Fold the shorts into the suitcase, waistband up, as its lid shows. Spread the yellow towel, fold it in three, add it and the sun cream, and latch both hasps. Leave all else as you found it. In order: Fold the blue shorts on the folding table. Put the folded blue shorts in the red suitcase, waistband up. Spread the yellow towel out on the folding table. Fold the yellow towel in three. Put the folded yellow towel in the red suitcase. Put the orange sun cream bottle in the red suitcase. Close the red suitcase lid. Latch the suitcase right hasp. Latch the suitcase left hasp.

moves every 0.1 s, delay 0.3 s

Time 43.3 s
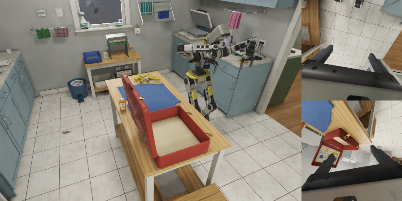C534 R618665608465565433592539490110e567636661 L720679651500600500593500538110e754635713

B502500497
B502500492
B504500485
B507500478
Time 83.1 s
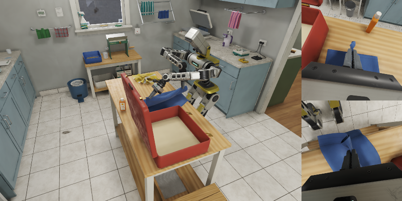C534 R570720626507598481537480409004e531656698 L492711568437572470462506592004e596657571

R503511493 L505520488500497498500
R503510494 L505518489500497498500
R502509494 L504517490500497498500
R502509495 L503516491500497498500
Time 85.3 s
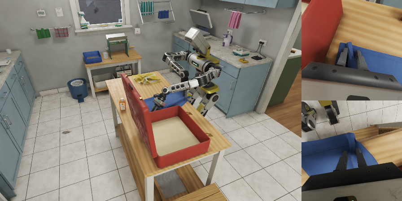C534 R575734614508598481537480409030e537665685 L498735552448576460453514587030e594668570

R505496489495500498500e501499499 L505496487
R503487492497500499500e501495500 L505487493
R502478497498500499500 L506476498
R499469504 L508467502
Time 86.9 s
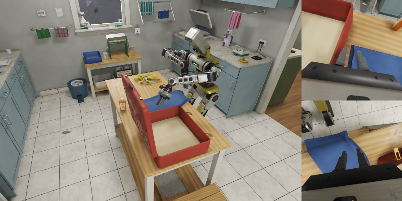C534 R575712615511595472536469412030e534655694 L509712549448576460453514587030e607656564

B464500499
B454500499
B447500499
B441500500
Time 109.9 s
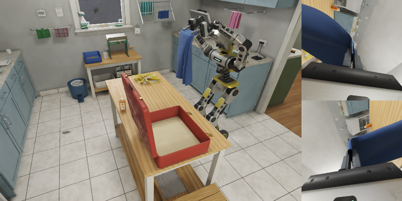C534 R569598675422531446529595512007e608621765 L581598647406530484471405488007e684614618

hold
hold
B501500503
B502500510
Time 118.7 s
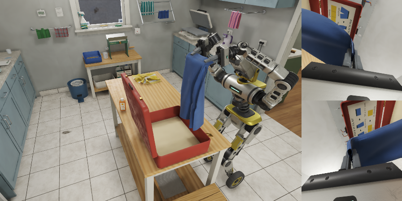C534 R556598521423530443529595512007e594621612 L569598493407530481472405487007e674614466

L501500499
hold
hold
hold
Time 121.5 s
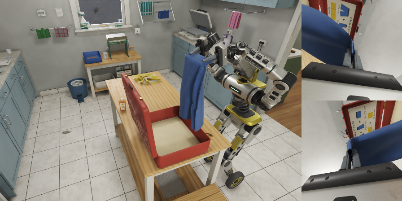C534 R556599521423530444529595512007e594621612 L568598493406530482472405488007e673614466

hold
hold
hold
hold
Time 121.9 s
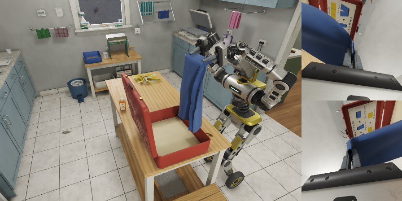C534 R556599521423530444529595512007e594621612 L568598493406530482472405488007e673614466

hold
hold
hold
hold
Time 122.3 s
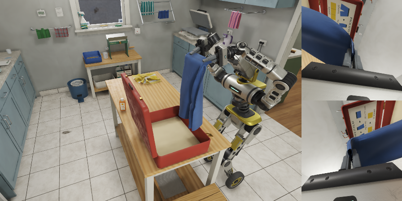C534 R556599521423530444529595512007e594621612 L568598493406530482472405487007e673614466

hold
hold
hold
hold
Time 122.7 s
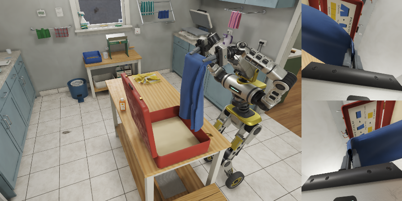C534 R556599521423530444529595512007e594621612 L568598493406530482472405488007e673614466

hold
hold
hold
hold
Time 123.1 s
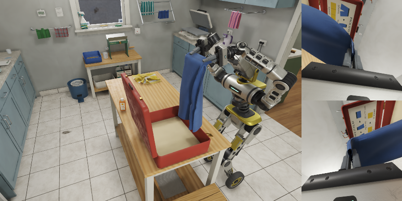C534 R556599521423530444529595512007e594621612 L568598493406530482472405488007e673614466

hold
hold
hold
hold
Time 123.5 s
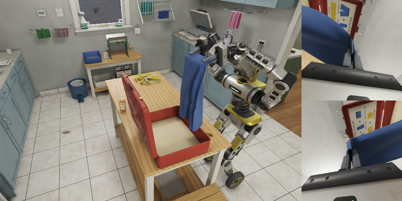C534 R556599521423530444529595512007e594621612 L568598493406530482472405487007e673614466

hold
R494500499499501501500 L493500499499501501500
R488501497499502502500 L485500498498502501500
R483502496498502502500 L480500496498502501500
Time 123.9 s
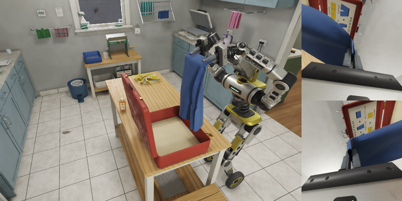C534 R556599521423530444529595512007e594621612 L568598493406530482472405487007e673614466

R481501496 L480499496497501502500
R479501496497500501500 L480499496497500502500
R478503495497500502500 L478501496497500502500
R475504496497500502500 L476501495497500502500
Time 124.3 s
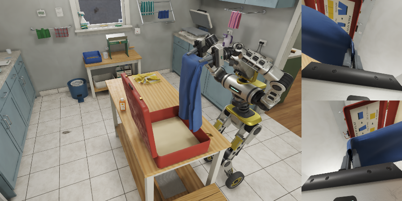C534 R550599520421528445527596509007e593622611 L562599492406529484473404490007e669615466

R475504495497500502500 L475502495497500502500e485502509
R475504495496500502500 L475502494497500502500
R476505494497500502500 L476502494497500502500
R475505494497500501500e495506494 L475503494497500502500
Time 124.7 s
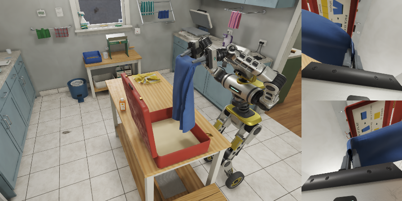C534 R538601518420523444525597505007e588627609 L550599489405525482475403495007e660617470

R476506493497500501500e495505494 L475503494496500502500
R477507493497500502500e494507493 L477504494496500501500
R477508493497500502500 L477505494497500501500
R477509494497500501500 L477507494497501502500
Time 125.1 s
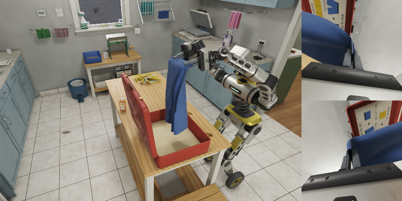C534 R529603515420520443523597501007e586629607 L540601487404522481477403499007e654619473

R478510494497500501500 L478508494497501502500
R480512494497500501500 L480509494498500501500
R480513494497501501500 L480510495498500501500
R481513495 L481511495497500501500
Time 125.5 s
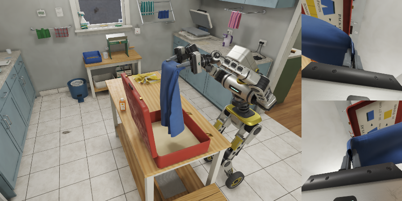C534 R517607512420515442521598496007e583634603 L529604484404520481479402504007e644624477

R483514494498500501500 L482512494497500501500
R484514495498500501500 L484512495
R485514496498500501500 L486512496498500501500
R488513495 L487511496
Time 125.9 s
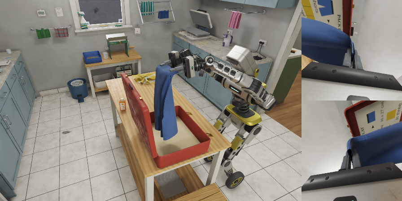C534 R509614509419512442520598493007e580639600 L520609481404518480480402507007e637630480

R489512496498500500500 L489510496498500501500
R490511496 L490509497
R492509498 L492508497498500500500
R496505499 L496504499
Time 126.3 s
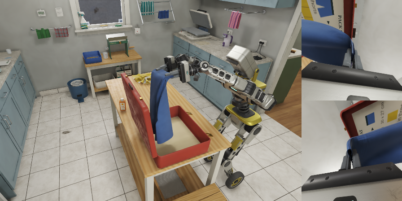C534 R503620507419510442520598490007e578643597 L514615479403517480481402509007e633634482

L499500500
hold
hold
hold
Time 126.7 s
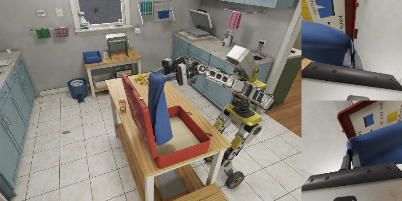C534 R500622506419510442519598490007e578644596 L512617479404517480480403511007e631636484

hold
hold
hold
hold
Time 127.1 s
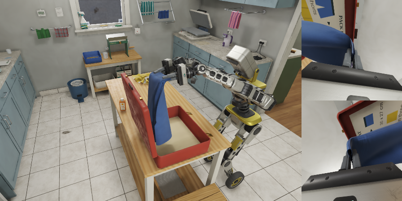C534 R500622506419510442520598490007e578644596 L512617479404517480480403511007e631636484

hold
hold
hold
hold
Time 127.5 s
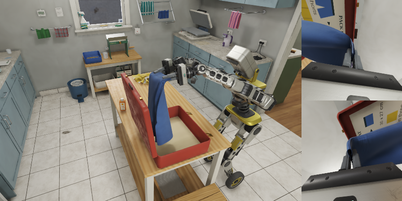C534 R500622506419510442520598490007e578644596 L512617479404517480480403511007e631636484

hold
hold
hold
hold
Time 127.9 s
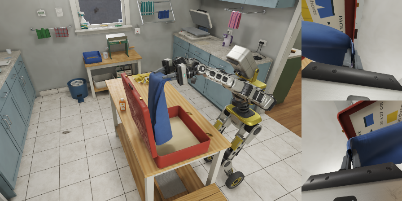C534 R500622506419510442520598490007e578644596 L512617479404517480480403511007e631636484

hold
hold
hold
hold
hold
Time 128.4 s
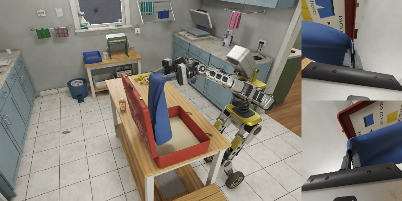C534 R500622506419510442520598490007e578644596 L512617479404517480480403511007e631636484

hold
hold
hold
hold
hold
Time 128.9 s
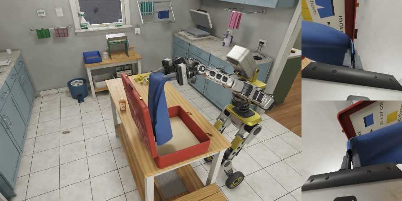C534 R500622506419510442520598490007e578644596 L512617479404517480480403511007e631636484

hold
hold
hold
hold
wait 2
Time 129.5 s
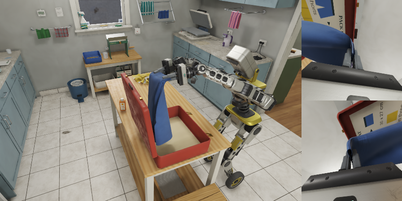C534 R500622506419510442520598490007e578644596 L512617479404517480480403511007e631636484

hold
hold
hold
hold
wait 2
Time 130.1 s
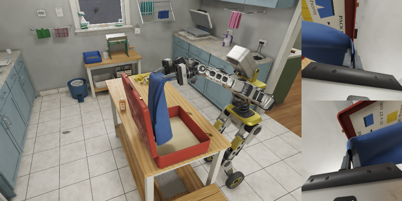C534 R500622506419510442520598490007e578644596 L512617479404517480480403511007e631636484

R500503500 L500503500500500501500
R500507500 L500507500
R500510500e499501505 L500510500e505497493
R500511500 L500511500
R501510501 L501510500
R500511500501500501500 L501511500501500500500
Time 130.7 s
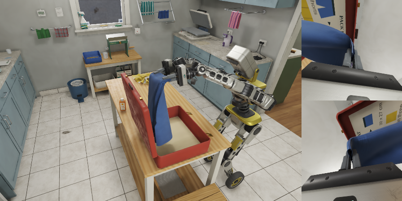C534 R500624506419510442520598490007e577645597 L512619479403517480481402510007e632636482

R500511500 L500511500
R500511500 L500511500
R502511501501500500500 L502512501500500501500
R505511502 L505512502501500501500
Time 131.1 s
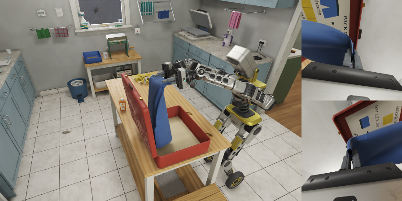C534 R500629506419510442519598490007e576647599 L512624478403517480481402509007e633636478

R509510504501499500500 L511510504502499500500
R513509507502499499500 L515510507
R517509508502499499500 L517511509501499499500e514489491
R518509508502499499500 L519512508502499499500e515489491
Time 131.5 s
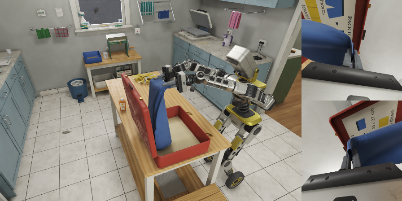C534 R501634507419510442519598491007e575648601 L513629479403516480482402508007e635635476

R518511509502499499500 L519513508502499499500
R518512508502499499500 L518514508502499499500
R517513508502499499500 L518513508
R518513508e501501515 L519514509501499500500
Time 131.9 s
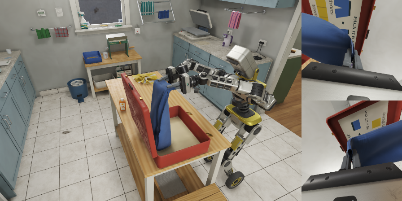C534 R508638510420513441520598495007e575649608 L520634482404518479480402505007e641631471

R519513508501499500500 L520515509502499500500
R520514509502499500500 L520515509
R520515509 L520515509501500499500
R520515508501500499500 L520515509501500499500e509498495
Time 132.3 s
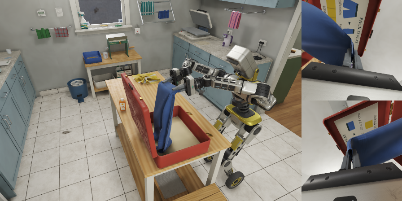C534 R517644514421515441521598497007e575651617 L529641487404519478480402502007e647629465

R519515508501500499500 L520516509e509498495
R519516509 L520517509501500499500
R519516509502500500500 L520516508
R519516508 L519516509501499500500
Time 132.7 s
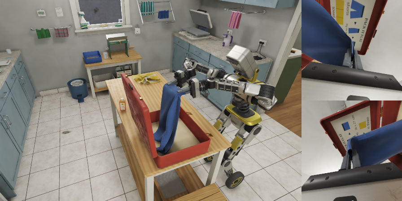C534 R526651518422517440522598500007e575653622 L538648490405521478479402500007e651629462

R519516508501499499500 L519517509501499499500
R519516509501500498500e502502509 L519517508501500499500
R519516508501500499500e502501507 L518517508501500499500
R518516507501500499500 L518517508501500499500
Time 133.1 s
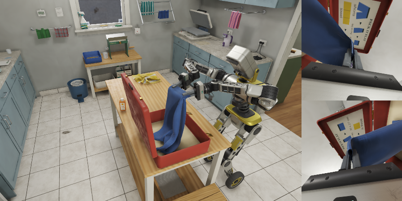C534 R535658522422518440522598502007e576656627 L547656494405522478478402498007e653630460

R516517508501500499500 L516517508501500499500
R516516507 L516516507e501500499
R515515506501500499500 L515515506501500499500
R514513506 L514514506
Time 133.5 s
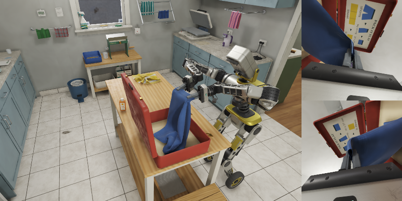C534 R543665525422521440524597503007e576657630 L555663498405523478477403497007e654631458

R513513505501500500500 L512514505
R512513504501500500500 L511514505
R510512504 L511513504501501499500
R510511504501500499500 L510511504
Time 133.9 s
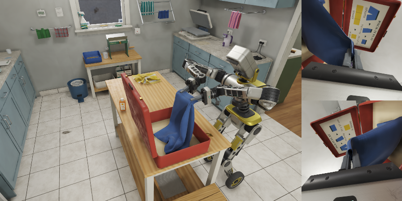C534 R549672528423522441524597504007e576660631 L562670501405525479476403495007e653632458

R509511504 L509510504
R509510504 L508511504
R507509503501501500500 L507510503501500500500
R507509502 L507509503e498500502
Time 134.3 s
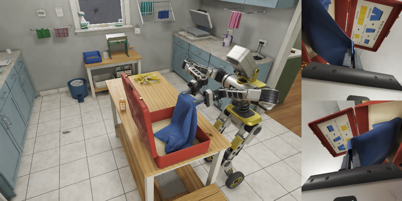C534 R553677530423523441525597505007e576661632 L566675502405525480475403495007e653633457

R506508502 L506508502e498499502
R505506502 L505506502
R503503501 L503504501
hold
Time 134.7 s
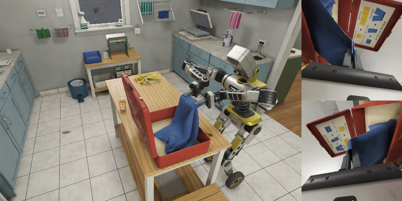C534 R557681531422524442525597506007e575663631 L570680504405526480475403494007e651634457

R500500500
hold
hold
hold
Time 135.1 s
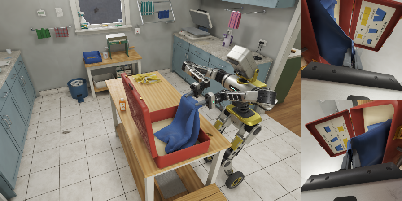C534 R558683532422524442525597506007e575664631 L571681504405526480475403494007e650634457

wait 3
R502503502502500496500e502493501 L501503502502500496500
R503506503504500493500 L503506503504500492500
R504507504505500491500 L504508504505500491500
R505508505506500489500 L504509504506500490500
R506509506506500488500 L505510505507500488500
R506509506507500488500 L506511506507500487500
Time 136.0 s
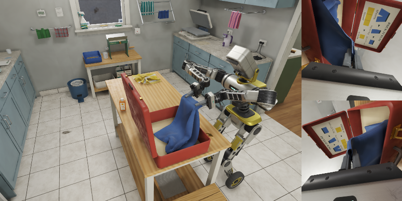C534 R559684533424530443530595509007e576662631 L571683505407532481469405491007e651634457

R507510506507500487500 L506512507507501487500
R508511507507501486500 L507512507507501486500
R508511508507501486500 L508512507507501486500e502498500
R508510508507500487500 L508512507507501486500
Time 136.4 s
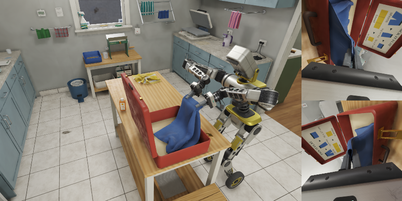C534 R562688535432551447549585519007e577659633 L574688507415551485452415481007e652634456

R509511508506501487500 L508513508506501486500
R510511509506501486500 L508513509506501486500
R510511509506501486500 L509512509506501486500
R510511510506501487500 L510512509506501487500
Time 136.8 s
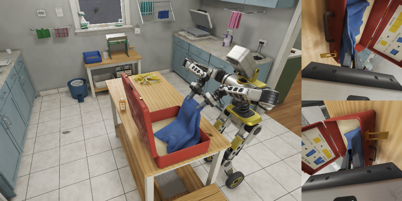C534 R565693539444569454565571527007e578658634 L577693511428569493435429473007e652634456

R511511510506501488500 L510511509506501487500
R510510510506501488500 L510511509506501488500
R510510509505501488500e501499502 L510510509505501488500
R510510509504501489500 L509509509504501489500
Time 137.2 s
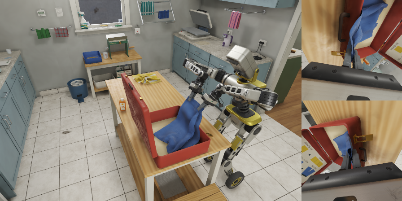C534 R570698543459583462579553531007e578658634 L581699515443582501422446469006e650636456

R510509509504501490500 L509509509504501490500
R510508509504501491500 L509509508504501491500
R509507508503500492500 L509508508503501492500e495502503
R509506507503500493500 L508506507502500493500
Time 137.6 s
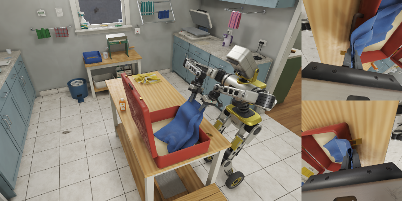C534 R574703547474591468587537533007e578659635 L585703519459591508413463467006e648639456

R508505507502501493500 L507505507502500493500
R506505505502501494500 L506505505502501494500
R503503503 L503503503
R502501501
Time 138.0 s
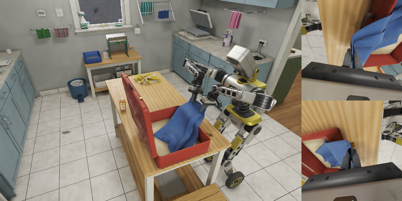C534 R578706550483595473590526534007e578660636 L589706522468594512410474466006e646640457

hold
hold
hold
hold
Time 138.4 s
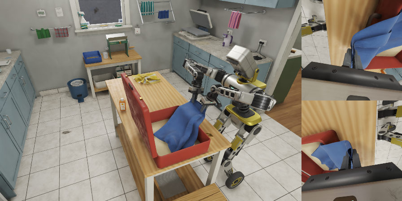C534 R580707551488596474592521534007e578660637 L590707523473595513408479466007e645641457

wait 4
L503500501500500500514
L506500503500499500530
L507499503
L506496502
L506485499
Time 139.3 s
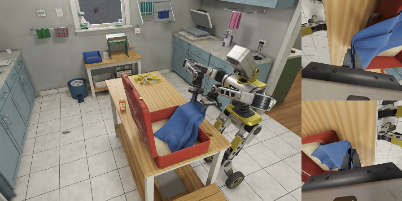C534 R580707551488596474592521534007e578660637 L591707523473595513408479466021e645641457

L507474497
L505472494
L502476491499502500500e512493496
L499482490497508500500e508495498
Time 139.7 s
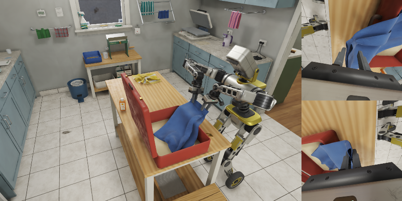C534 R580707551488596474592521534007e578660637 L594701523473595513409479465037e648638456

R500499501 L497488490494514500494
L492495488493516500500
L486501486493517500489
L479504483493517500500
